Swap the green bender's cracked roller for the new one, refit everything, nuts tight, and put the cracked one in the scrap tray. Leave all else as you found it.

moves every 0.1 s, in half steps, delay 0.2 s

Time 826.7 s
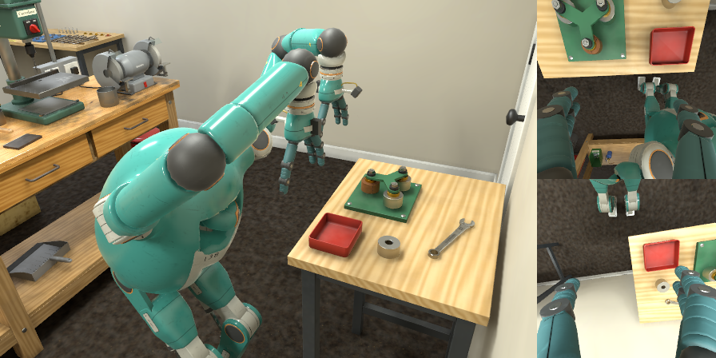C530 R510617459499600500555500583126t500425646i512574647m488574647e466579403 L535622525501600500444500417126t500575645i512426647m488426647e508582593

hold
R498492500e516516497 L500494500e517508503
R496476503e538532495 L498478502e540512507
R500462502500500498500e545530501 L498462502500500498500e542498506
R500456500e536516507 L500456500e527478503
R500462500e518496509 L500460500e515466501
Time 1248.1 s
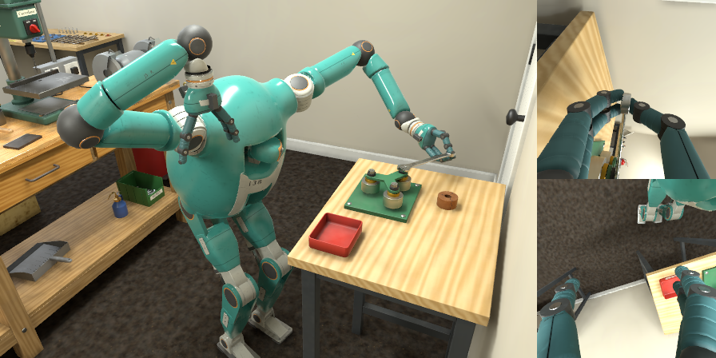C530 R458607477500600500570500571126t500425646i512574647m488574647e395585461 L633661556531509405508401493000t500505643i512489647m488488647e581604653

L518498446500530502500
L516494444500528500500
L514498444500528502500
L509496443500528502500
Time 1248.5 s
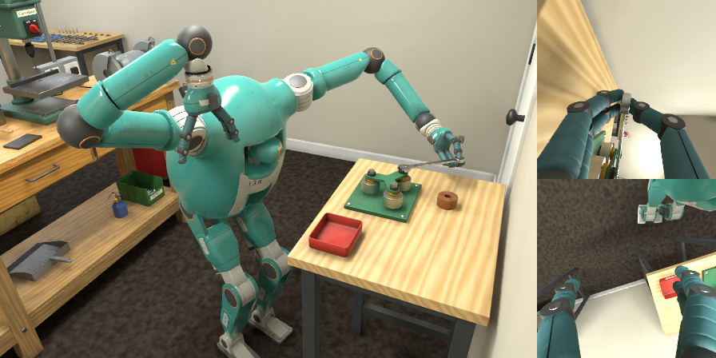C530 R458607477500600500570500571126t500425646i512574647m488574647e395585461 L636661545508509401507401491000t500505643i512489647m488488647e588609643

L508496446500526500500
L505498462500516500500
L504498481
hold
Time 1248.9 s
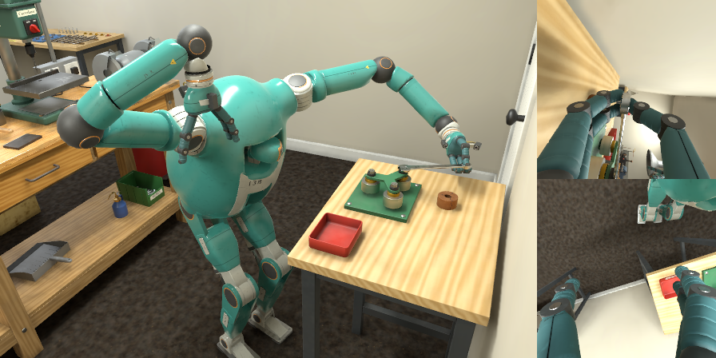C530 R458607477500600500570500571126t500425646i512574647m488574647e395585461 L637661535486510402504401490000t500505642i512489647m488488648e594614629

hold
L504496477500506502500
L501496461500512502500
L499498451498518502500
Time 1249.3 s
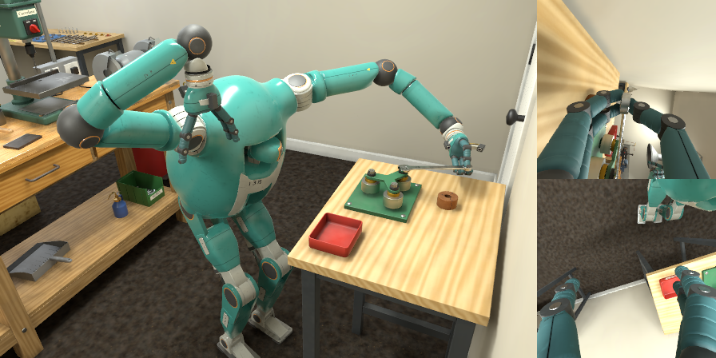C530 R458607477500600500570500571126t500425646i512574647m488574647e395585461 L637661534483510402504401489000t500505642i512489647m488488648e595615627

L498496449498520500500
L496496450500520500500
L495494452500520502500
L497496466498512502500
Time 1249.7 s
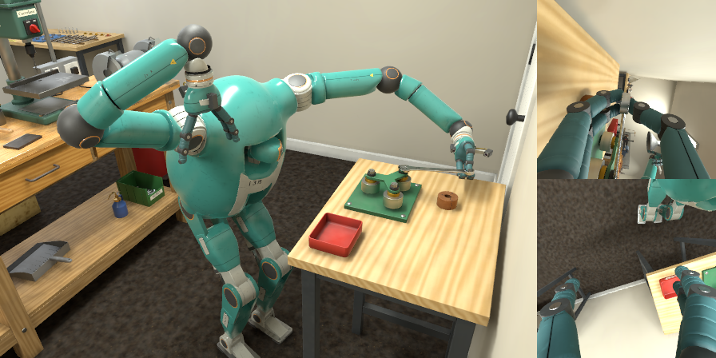C530 R458607477500600500570500571126t500425646i512574647m488574647e395585461 L635661527470510405503401489000t500504642i512489647m488488648e597619616

L500498480
hold
L502496487500498500500
hold
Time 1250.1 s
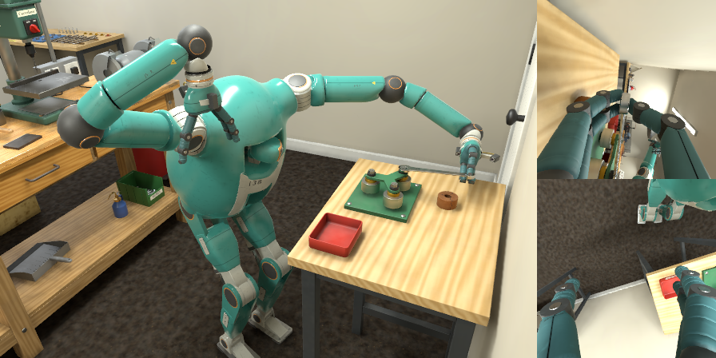C530 R458607477500600500570500571126t500425646i512574647m488574647e395585461 L634661522460510409502401489000t500504642i512489647m488487648e598624608

L504496489
L505496495500496502500
L506496499500492502500
L507496505498492500500
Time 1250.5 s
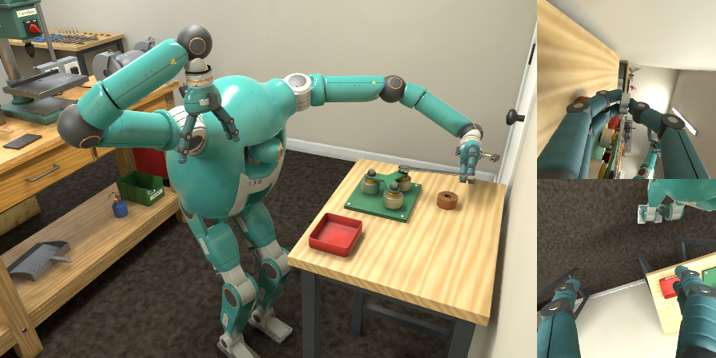C530 R458607477500600500570500571126t500425646i512574647m488574647e395585461 L634661522460510409502401488000t500504642i512488647m488487648e598623608

L510496510498492500500
L510498510500490500500
L508498511500490500500
L506498509
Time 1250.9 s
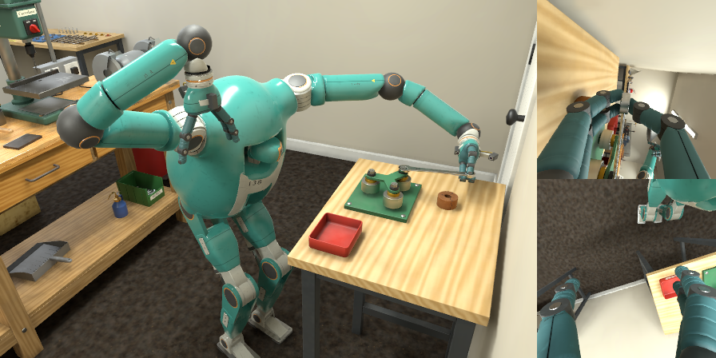C530 R458607476500600500570500571126t500425646i512574647m488574647e395585461 L635661524464509407502401489000t500504642i512489647m488487648e598622611

L505498507500496502500
L506498501
L506498497500502500500
L507498493500504500500
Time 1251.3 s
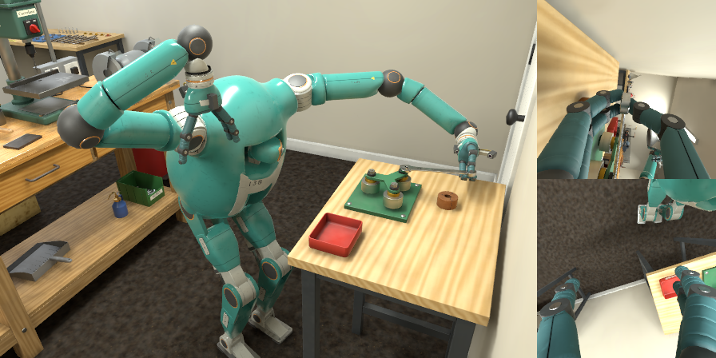C530 R458607476500600500570500571126t500425646i512574647m488574647e395585461 L636661525468510406503401489000t500504642i512489647m488488648e598620614

L509500492
hold
L502498500
hold
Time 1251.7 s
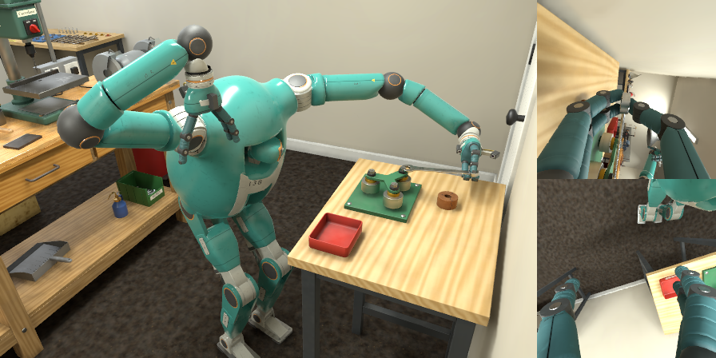C530 R458607476500600500570500571126t500425646i512574647m488574647e395585461 L638661524467510406503401489000t500504642i512489647m488488648e598622611

hold
L512498500
L520494498
L520486498
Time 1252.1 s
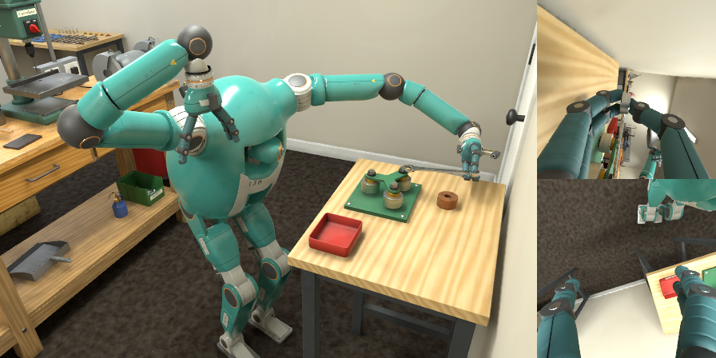C530 R458607476500600500570500571126t500425646i512574647m488574647e395585461 L638661524467510406503401489000t500504642i512489647m488488648e598622611

L516478499
L508484500
Lm500528486
hold
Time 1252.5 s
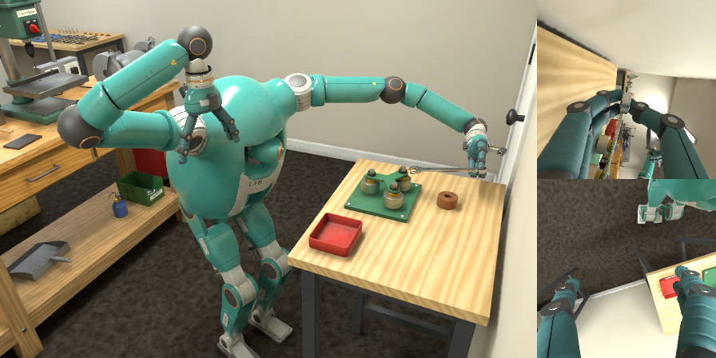C530 R458607476500600500570500571126t500425646i512574647m488574647e395585461 L642658524467510406502401489000t500504642i512489647m488487648e598624607

hold
L500484500
L500468500
L498460500
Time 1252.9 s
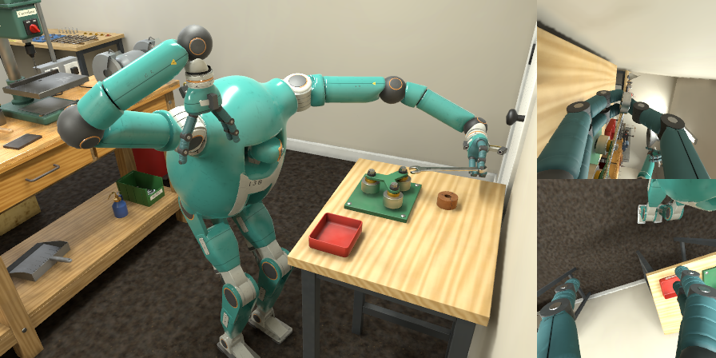C530 R458607476499600500570500571126t500425646i512574647m488574647e395585461 L642658524467510406503401488000t500504642i512489647m488487648e598624607

L496462501
L489474508501496504500
L476490515501492506500
L462502524501484506500
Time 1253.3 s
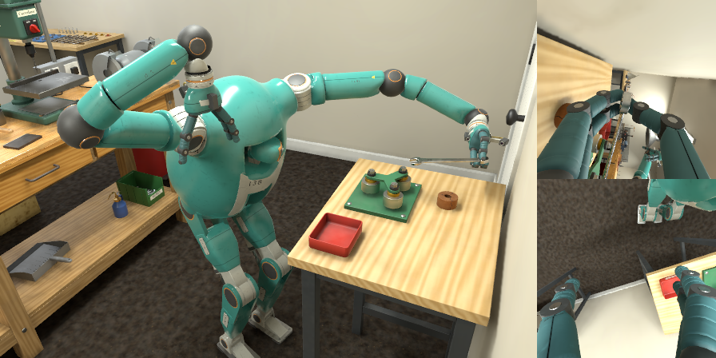C530 R458607476500600500570500571126t500425646i512574647m488574647e395585461 L642649524467510406503401488000t500504642i512489647m488487648e598618609

L449506530502480508500
L435512535500478510500
L426516537500476510500
L422520539500476510500
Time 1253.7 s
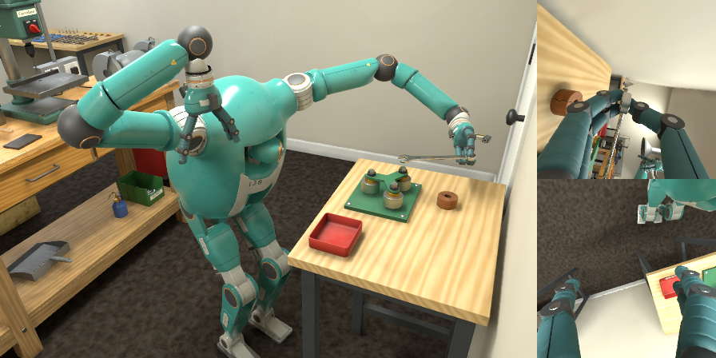C530 R458607476500600500570500571126t500425646i512574647m488574647e395585461 L633650530479509403509401489000t500504642i512489647m488487648e595610626

L420520538500476510500
L427522532500480510500
L438524526500484508500
L457522519499490506500
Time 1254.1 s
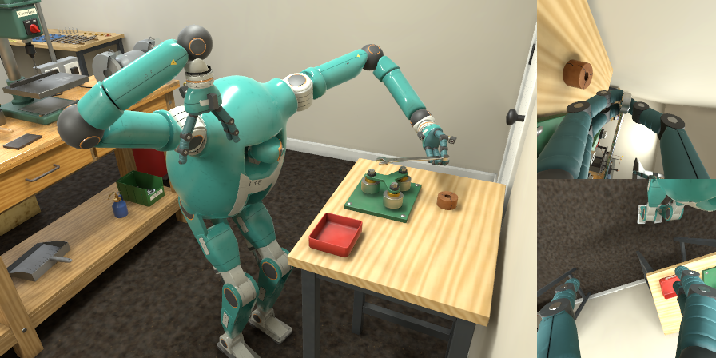C530 R458607476500600500570500571126t500425646i512574647m488574647e395585461 L617653538498508400517402492000t500504642i512489647m488487648e586605646

L472516512499494504500
L487508507
hold
hold
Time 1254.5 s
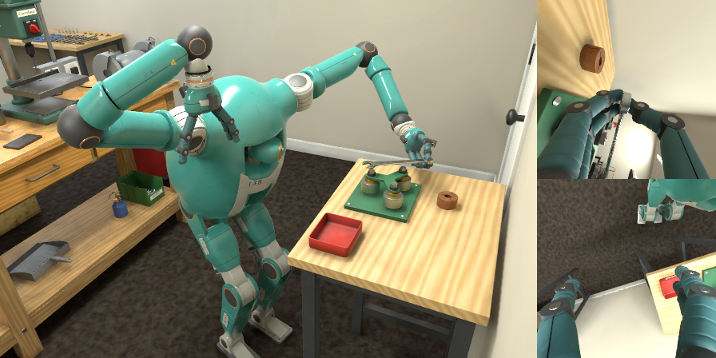C530 R458607476500600500570500571126t500425646i512574647m488574647e395585461 L609657542506507400521402495000t500504642i512489647m488487648e582604652

hold
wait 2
L498498498
hold
hold
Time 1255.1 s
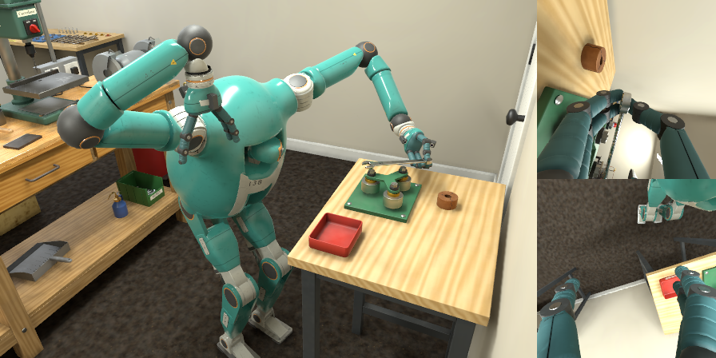C530 R458607476500600500570500571126t500425646i512574647m488574647e395585461 L609657542505507400521402495000t500504642i512489647m488487648e582604652

hold
L499502494502498500500
L496506489
L496508489502498502500
L499508494
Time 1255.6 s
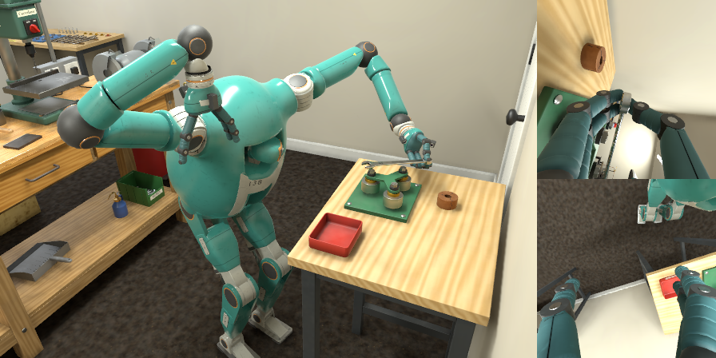C530 R458607476500600500570500571126t500425646i512574647m488574647e395585461 L609657541506507400521402494000t500504642i512489647m488487648e582604652

L500508498
L500508500
hold
hold
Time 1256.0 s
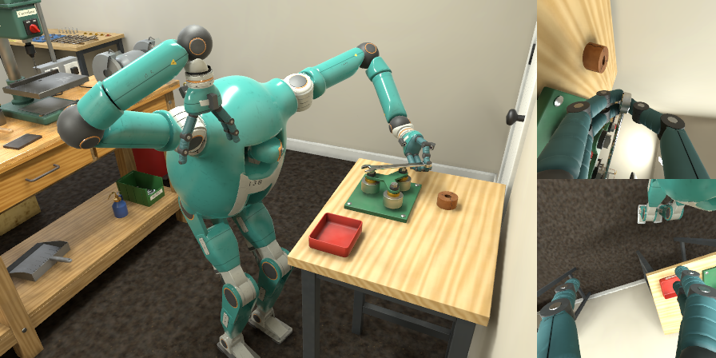C530 R458607476500600500570500571126t500425646i512574647m488574647e395585461 L608659539507508401521402493000t500504642i512489647m488487648e583605650

hold
L500500500500500500500t500486492i500512496m500515494
Lt500499500i500501500m500501500
Lt500501500i500499500m500499500
Lt500503500i500497500m500497500
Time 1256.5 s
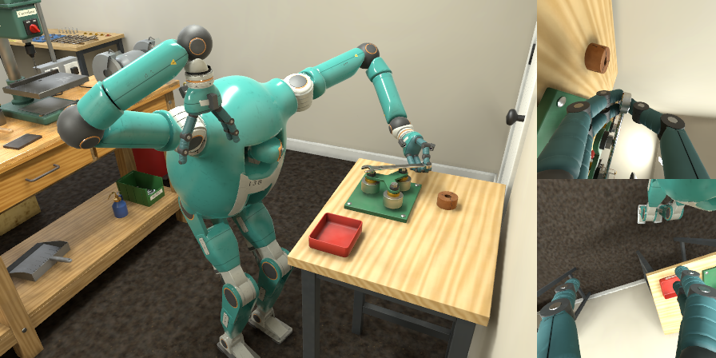C530 R458607476500600500570500571126t500425646i512574647m488574647e395585461 L608659539507508401521402493000t500504642i512489647m488487648e583605650

Lt500504499i500496499m500497499
Lt500510501i500492499m500493498
Lt500516503m500493499
Lt500512503m500496499
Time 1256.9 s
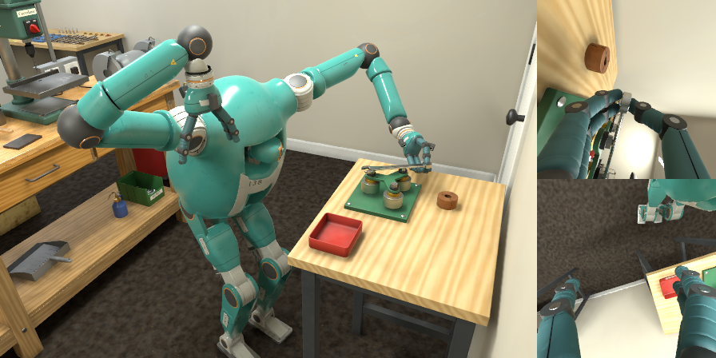C530 R458607476500600500570500571126t500425646i512574647m488574647e395585461 L608659539507508401521403493005t500507642i512486647m488484648e583605650

hold
hold
Lt500501501
hold
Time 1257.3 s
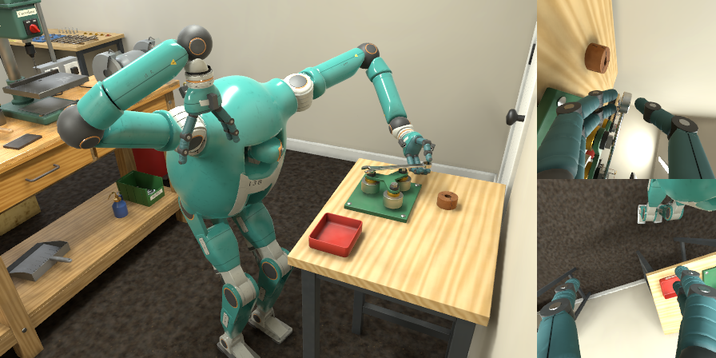C530 R458607476500600500570500571126t500425646i512574647m488574647e395585461 L608659539507508401521403493026t500522645i512479646m488479647e583605650

Lt500501500
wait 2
L496500513
L492500524
L492500530501500496500
L492502532503502493500
L495504527505504485500
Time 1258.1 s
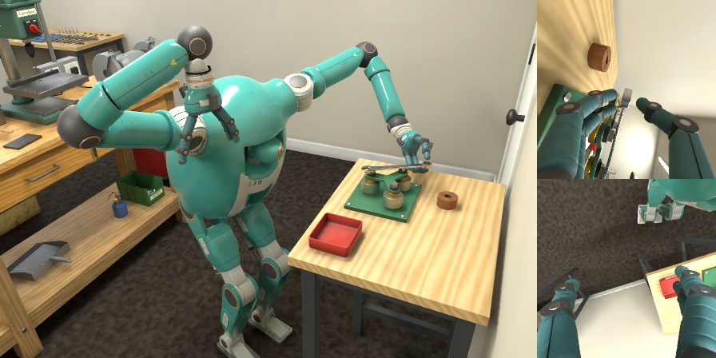C530 R458607476500600500570500571126t500425646i512574647m488574647e395585461 L607659543507508401521402493026t500522645i512479646m488479647e582605652

L498504519505506475500
L500502512505506475500
L502500508506506480500
L501500504504504489500
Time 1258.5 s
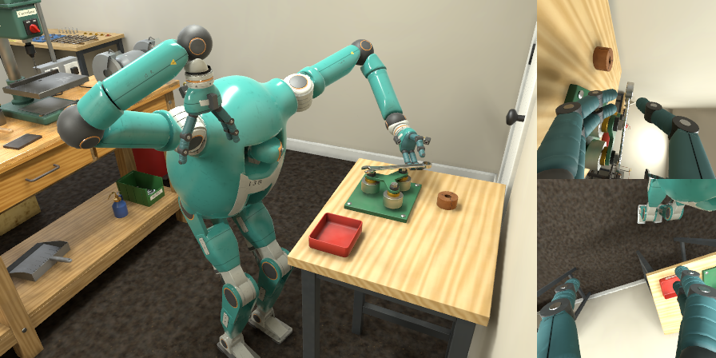C530 R458607476500600500570500571126t500425646i512574647m488574647e395585461 L606660548505511401507401490026t500522645i512479646m488479647e579603655

hold
hold
hold
L502500489
L504500479
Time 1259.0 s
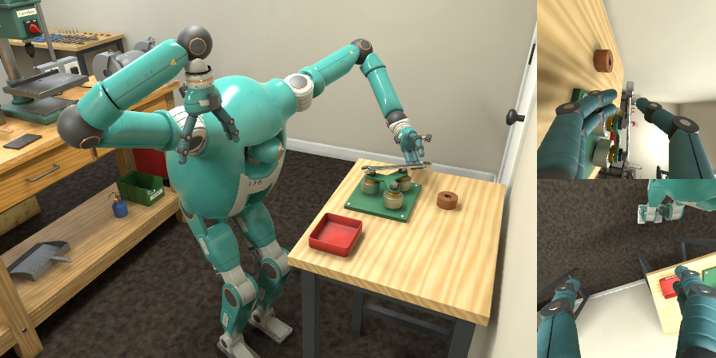C530 R458607476500600500570500571126t500425646i512574647m488574647e395585461 L606660549504512401500401488026t500522645i512479646m488479647e578602656

L507500472
L506500470
L507498472
L506498477
